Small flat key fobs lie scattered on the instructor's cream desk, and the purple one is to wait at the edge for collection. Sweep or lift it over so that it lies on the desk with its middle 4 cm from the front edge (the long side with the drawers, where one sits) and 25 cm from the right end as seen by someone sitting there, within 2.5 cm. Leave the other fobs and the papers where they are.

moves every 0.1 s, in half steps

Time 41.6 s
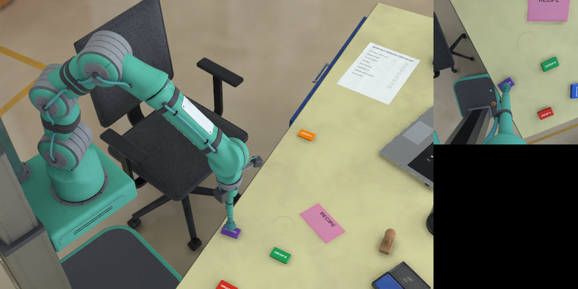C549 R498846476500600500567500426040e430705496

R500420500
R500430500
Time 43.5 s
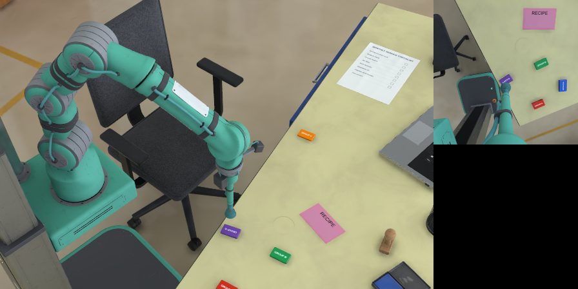C549 R498832476500600500567500425040e423700498

hold
hold
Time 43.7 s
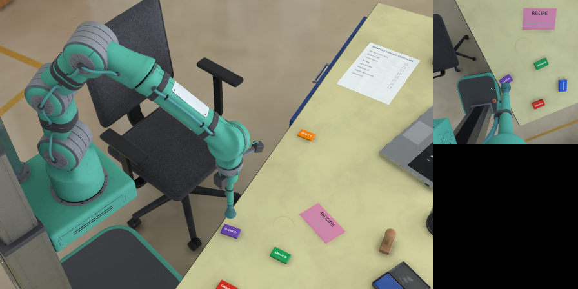C549 R498832476500600500567500425040e423700498

hold
hold
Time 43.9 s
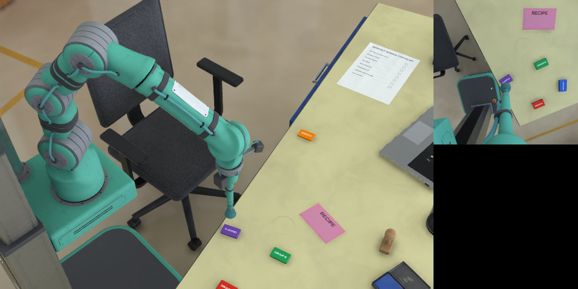C549 R498832476500600500567500425040e423700498

hold
hold
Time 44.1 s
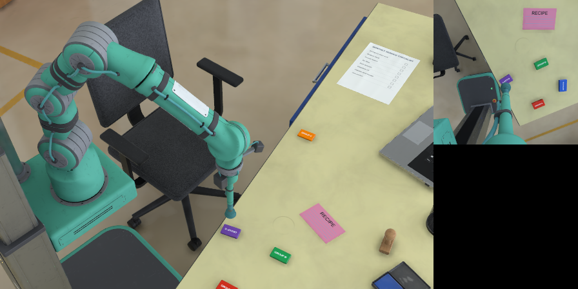C549 R498832476500600500567500425040e423700498

done
